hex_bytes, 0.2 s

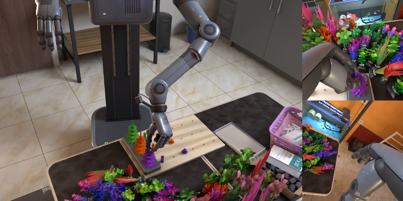R -291 414 883, 0 100 0, 15 0 -99, 96, tips 17 -13 122, 29 106 123, 6 107 125, -18 107 121. L 23 810 790, -40 89 -22, -68 -13 72, 4, tips 16 -31 124, 25 -59 125, 6 -44 67, -13 -42 61. Camera 929, 2 60 80, 100 -3 0

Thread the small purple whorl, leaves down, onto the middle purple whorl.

8008008008008008000008008008008008008008008008008008008007FE7FE805800800800ECD7FE81D8018017E87FF800800814800800800
